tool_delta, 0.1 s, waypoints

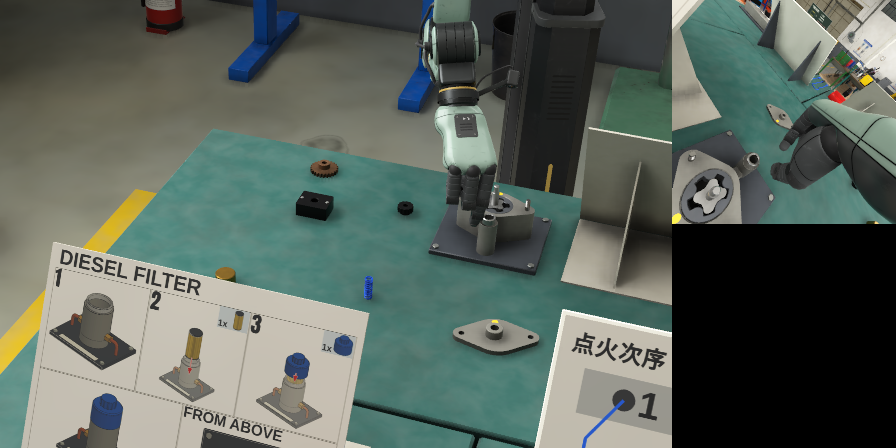R 237 991 1489, 1 100 -4, 10 -5 -99, 13, tips 19 34 149, 21 78 150, 8 53 89, -13 48 80. Base. Camera 1099, 1 57 82, 100 -2 0

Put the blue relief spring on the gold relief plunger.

R454521502501499501499t500500500i500499500m500500501r500500500 B500500500
